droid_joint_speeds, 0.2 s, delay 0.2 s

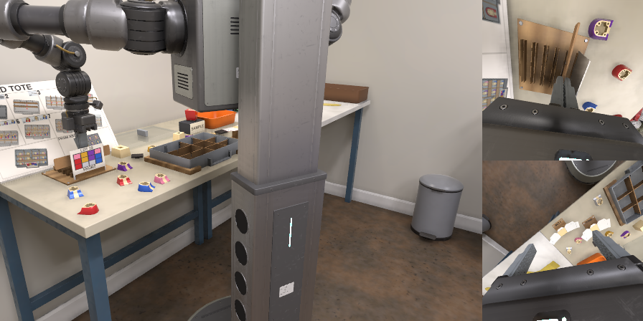R joints -26 135 29 125 -61 28 154, 412 -387 315, 0 0 -100, 0 100 0, 110. L joints 99 61 -123 126 -67 -10 -93, 380 390 76, 0 0 -100, -91 -42 0, 1. Torso joints 754. Base. Camera -782 494 425, 82 -47 -33, -50 -87 1

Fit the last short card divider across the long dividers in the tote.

[-0.01, -0.01, 0.00, 0.00, 0.01, -0.02, 0.00, 0.00, 0.21, -0.39, 0.16, 0.09, -0.07, 0.31, 1.12, 1.00, 0.006, 0.000, 0.000, 0.00]
